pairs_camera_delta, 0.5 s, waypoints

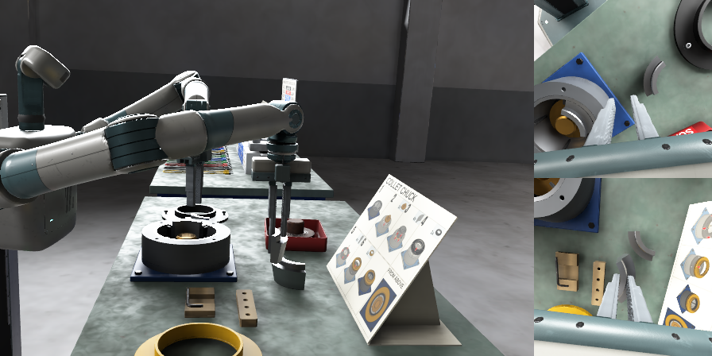R 25 120 1235, -4 98 19, 100 3 8, 14. L -214 66 1585, -5 98 19, 34 -16 93, 30. Base. Camera 520, 5 -98 -20

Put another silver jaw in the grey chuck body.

R: position x=-106 y=-56 z=+115 rotation rx=+0.4 ry=-0.9 rz=+0.4 grip=-14 | L: position x=+0 y=+16 z=+86 rotation rx=-0.5 ry=+18.3 rz=+3.4 | base forward=+0 left=+0 turn_left=+0.0
